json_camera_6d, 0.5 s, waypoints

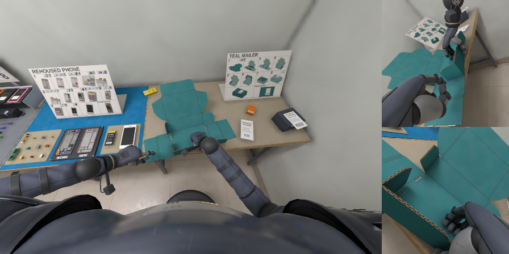R 26 104 729, 0 55 84, -33 -79 52, 42, tips 15 19 124, 21 77 125, 4 74 125, -12 71 121, -27 73 109. L -233 161 618, 15 40 90, -74 66 -17, 0, tips 33 -78 95, 29 -110 121, 5 -41 64, -10 -38 59, -22 -37 55. Base. Head 1 57. Camera 1509, 0 -54 -84
{"right": {"position": [0.026, 0.104, 0.729], "rotation": [-0.943, 0.279, -0.183, -0.334, -0.789, 0.515], "gripper": 0.042, "thumb": [0.015, 0.019, 0.124], "index": [0.021, 0.077, 0.125], "middle": [0.004, 0.074, 0.125], "ring": [-0.012, 0.071, 0.121], "little": [-0.027, 0.073, 0.109]}, "left": {"position": [-0.233, 0.161, 0.618], "rotation": [0.660, 0.639, -0.395, -0.736, 0.657, -0.167], "gripper": 0.000, "thumb": [0.033, -0.078, 0.095], "index": [0.029, -0.110, 0.121], "middle": [0.005, -0.041, 0.064], "ring": [-0.010, -0.038, 0.059], "little": [-0.022, -0.037, 0.055]}, "base": [0.000, 0.000, 0.000], "head": [0.019, 1.000]}

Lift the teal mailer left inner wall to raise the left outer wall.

{"right": {"position": [0.028, 0.112, 0.736], "rotation": [-0.943, 0.278, -0.182, -0.332, -0.777, 0.535], "gripper": 0.026, "thumb": [0.016, 0.026, 0.123], "index": [0.021, 0.074, 0.125], "middle": [0.004, 0.075, 0.125], "ring": [-0.012, 0.071, 0.121], "little": [-0.027, 0.073, 0.109]}, "left": {"position": [-0.269, 0.211, 0.644], "rotation": [0.758, 0.554, -0.343, -0.597, 0.802, -0.024], "gripper": 0.000, "thumb": [0.033, -0.079, 0.095], "index": [0.029, -0.110, 0.121], "middle": [0.005, -0.041, 0.064], "ring": [-0.010, -0.038, 0.059], "little": [-0.022, -0.038, 0.055]}, "base": [0.000, 0.000, 0.000], "head": [0.016, 0.998]}
